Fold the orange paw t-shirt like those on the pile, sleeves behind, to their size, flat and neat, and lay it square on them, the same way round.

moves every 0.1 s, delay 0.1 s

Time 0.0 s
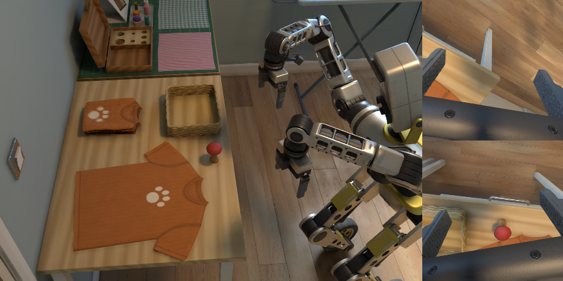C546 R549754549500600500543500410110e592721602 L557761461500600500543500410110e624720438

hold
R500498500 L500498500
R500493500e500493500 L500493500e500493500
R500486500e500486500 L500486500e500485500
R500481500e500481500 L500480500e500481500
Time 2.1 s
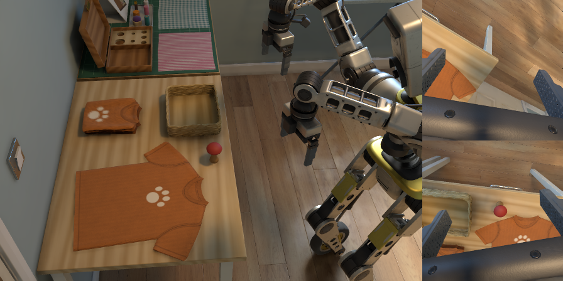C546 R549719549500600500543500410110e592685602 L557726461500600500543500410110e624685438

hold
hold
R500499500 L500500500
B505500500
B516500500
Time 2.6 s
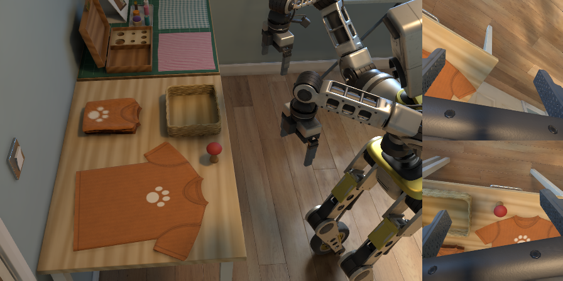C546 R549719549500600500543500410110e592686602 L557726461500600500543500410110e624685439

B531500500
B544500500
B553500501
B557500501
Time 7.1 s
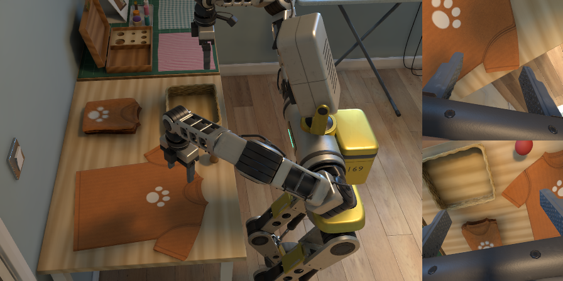C546 R494719557500600500508500400110e553686591 L477759465500600500576500435070e525687414

L504524495500483500495e496507493
L505523495500484500500e495509492
L505523495500485500495e494510491
L504522495500485500500e495508494
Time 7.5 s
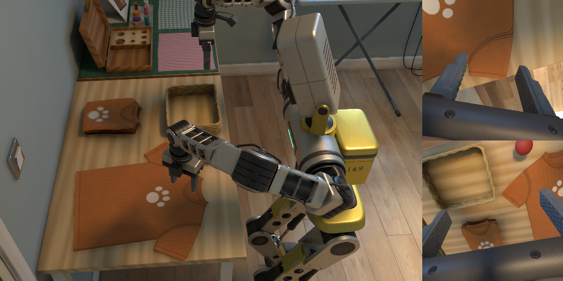C546 R494719557500600500508500400110e553686591 L479770463500600500590500457060e523691411

L504521495500485500495e496508495
L504519496500486500500e495510493
L504518496500487500495e494511492
L503517496500488500500e496509494
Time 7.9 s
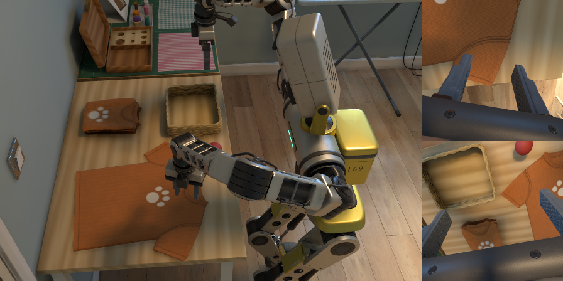C546 R494719557500600500508500400110e553686591 L481779461500600500598500478050e521695408

L503516496500489500495e496509495
L503514497500491500500e496509495
L502511498500492500500e497507496
L502507499e498504498
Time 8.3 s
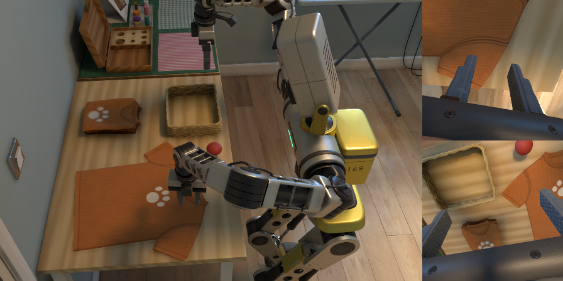C546 R494719557500600500508500400110e553686591 L482786459500600500600500495040e519699405

hold
hold
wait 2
R501501501499501500500
R502501502498503500500
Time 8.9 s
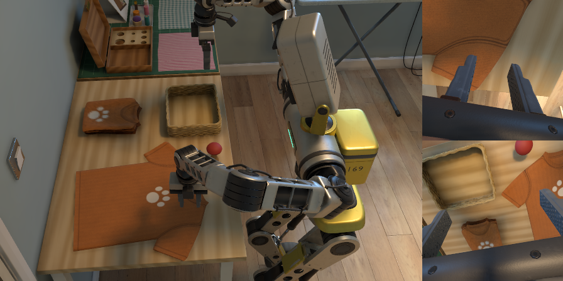C546 R494719557500600500508500400110e553686591 L483788459500600500600500499040e518700405

R502502503497505500500
R503503504495508500500e508504506
R505505506494510500500e512506508
R506506506492511500500e513509511
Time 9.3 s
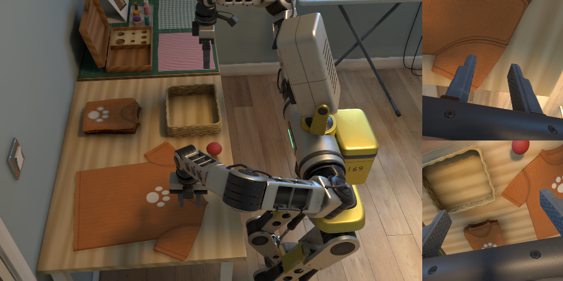C546 R495720558500600495500495400110e555687593 L483788459500600500600500499040e518700405

R507507505490513500500e513512512
R507509505489515499500e514514513
R507510504487516498500e514517514
R508511501485516497500e514519515
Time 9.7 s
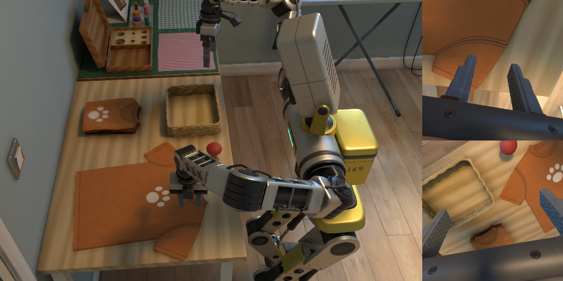C546 R498723560498598481480481404110e561692599 L483788459500600500600500499040e518700405

R508512498484517495500e513522516
R507513494482518493500e511526516
R507513490480517492500e509529515
R507512486479516490500e507531514
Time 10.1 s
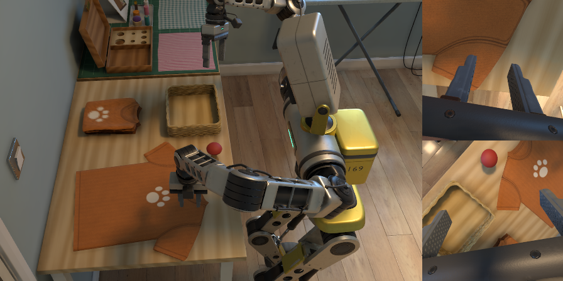C546 R501728559497591458454461420110e567702606 L483788459500600500600500499040e518700405

R506511481478515488500
R506509475478513485500
R505510472479510482500e492533509
R503518473484509481500e488536508
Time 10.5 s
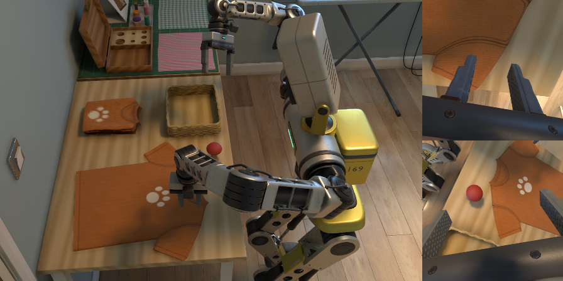C546 R504733551499572431430450449110e569716611 L483788459500600500600500499040e518700405

R501527475489507480500e487533506
R502531474492505479500e483528503
R504531470494503479500e480528501
R503528469496502481500e477528499
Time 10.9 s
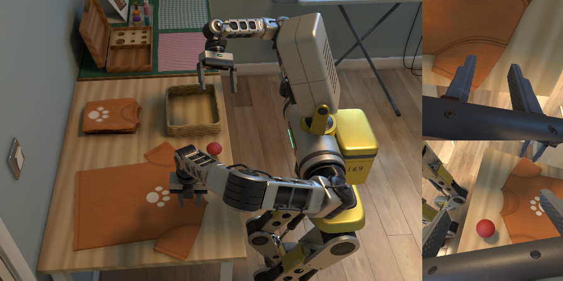C546 R505744539511556418412467466110e563731614 L483788459500600500600500499040e518700405

R497524473498502484500e474526497
R489521477500502488500e471521494
R485520478503501491500e467512491
R486519476506500492500e467507490
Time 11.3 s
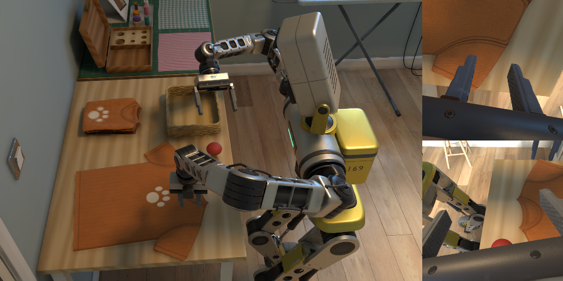C546 R504755527522549415405489469110e551742612 L483788459500600500600500499040e518700405

R488520475508499492500e465504487
R489521476510499493500e465498485
R489521477512499495500e468493485
R490521478514500497500e469490483
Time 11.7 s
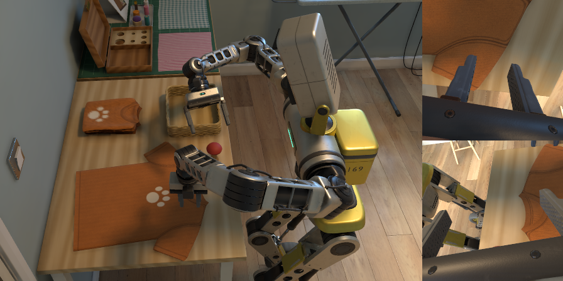C546 R498764516529555422405504468110e536744606 L483788459500600500600500499040e518700405

R491521481516500498500e470485482
R491520486517501499500e473480481 Le501501500
R489519490518502500500e477477481 Le501500500
R488519494518502502500e479474480
